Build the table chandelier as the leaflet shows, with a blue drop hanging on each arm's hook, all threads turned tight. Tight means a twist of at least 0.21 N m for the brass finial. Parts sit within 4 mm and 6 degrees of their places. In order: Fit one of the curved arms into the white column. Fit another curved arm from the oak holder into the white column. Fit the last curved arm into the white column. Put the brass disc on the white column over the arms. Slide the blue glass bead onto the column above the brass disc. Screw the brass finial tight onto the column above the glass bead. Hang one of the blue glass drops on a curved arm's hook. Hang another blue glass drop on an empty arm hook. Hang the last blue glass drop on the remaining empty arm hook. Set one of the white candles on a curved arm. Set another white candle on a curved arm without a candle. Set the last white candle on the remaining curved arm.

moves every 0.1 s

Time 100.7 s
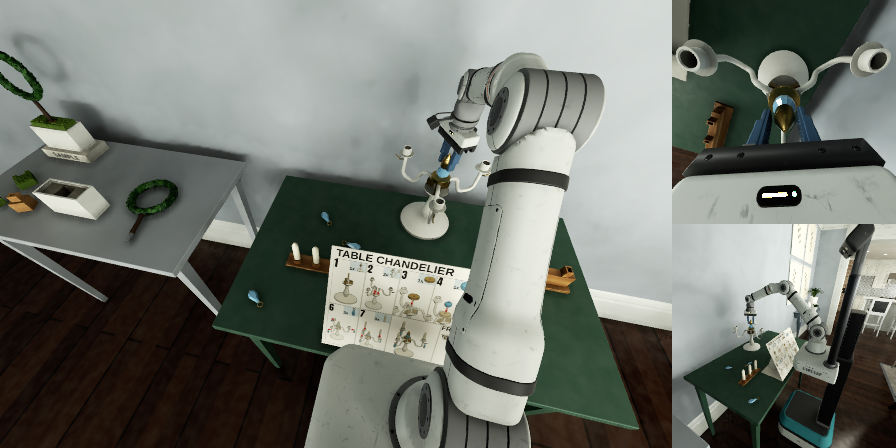C551 R583636415500600500461500592035e563545330 E513552

R500500500500441500500
R500500500500441499500
R500500500500441499500
R500499499500441499500
R500499499500441499500
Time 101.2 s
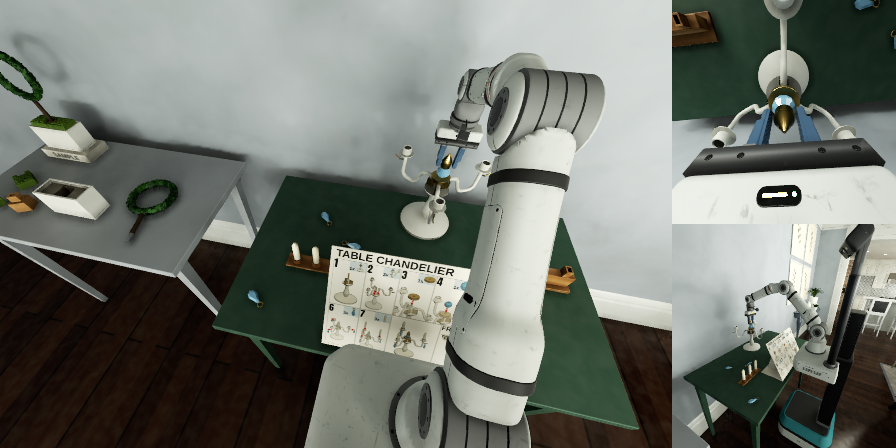C551 R583636415500600500401500514035e563545330 E513552

R500500500500441499500
R500500500500441499500
R500500500500441499500
R500499500500441499500
R500500500500441499500
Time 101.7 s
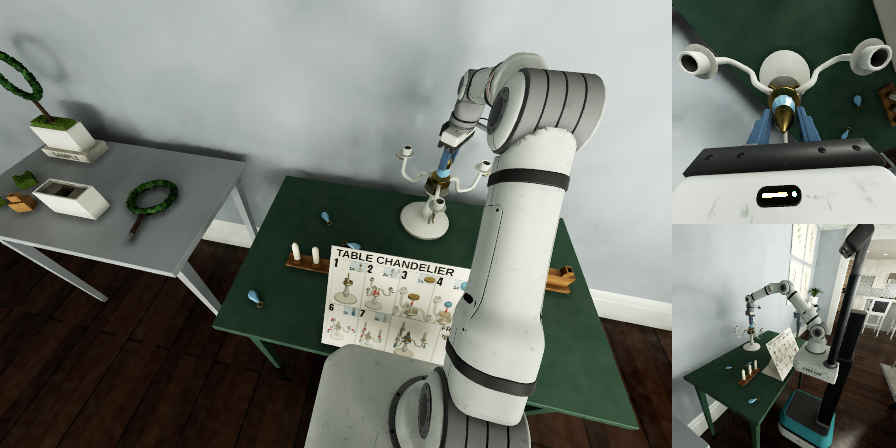C551 R583636415500600500437500423035e563545330 E513552

R500500500500441499500
R500500500500441499500
R500499499500441500500
R500500500500440500500
R500500500500440499500
